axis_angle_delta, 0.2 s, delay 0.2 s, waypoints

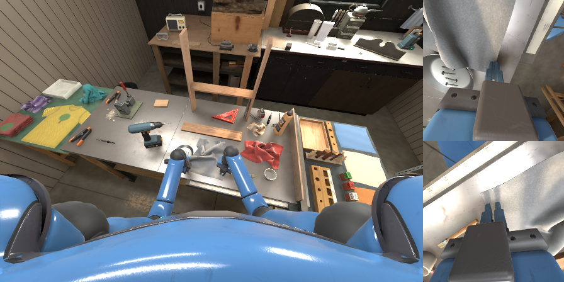R 399 -70 113, -13 13 -98, 51 86 4, 10. L 425 160 109, 7 -3 -100, -97 24 -7, 0. Base. Head 0 58. Camera 100 0 968, 53 0 -85, 0 -100 0

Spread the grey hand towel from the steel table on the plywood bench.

right position: -0.5 0.4 1.0; rotation: -0.20 -0.10 -0.98 16.0; gripper: 1.6
left position: 0.1 -0.1 0.9; rotation: 0.58 0.39 -0.72 0.7; gripper: 1.9
base: 0.0 0.0 0.0
